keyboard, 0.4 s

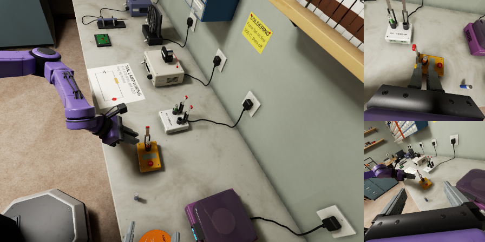R 30 528 75, 7 30 95, 97 21 -14, 94. L -57 663 401, 68 71 17, 25 0 -97, 16. Camera 783, 14 79 60, 98 -17 0

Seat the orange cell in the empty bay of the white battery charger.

L> d32 f30 w6
